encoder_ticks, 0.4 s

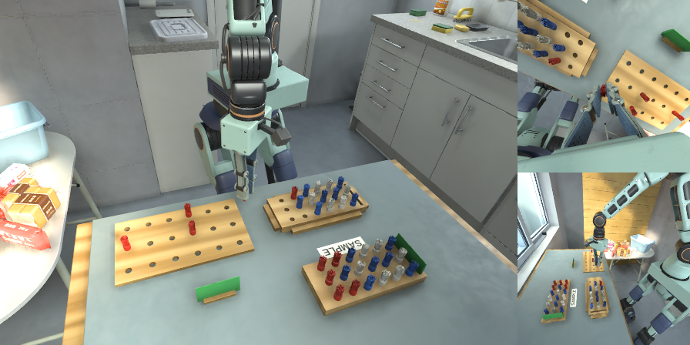R joints 52 27 19 110 -12 45 -56, 397 -272 107, 0 -1 -100, 50 -87 1, 13. Torso joints 350. Base. Camera 828 -549 563, -63 46 -63, 56 83 4
2638,2353,2264,3300,1906,2558,1412,13,350,0,0,2048

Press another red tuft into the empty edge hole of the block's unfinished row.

2514,2373,2272,3269,1900,2572,1542,0,350,0,0,2048
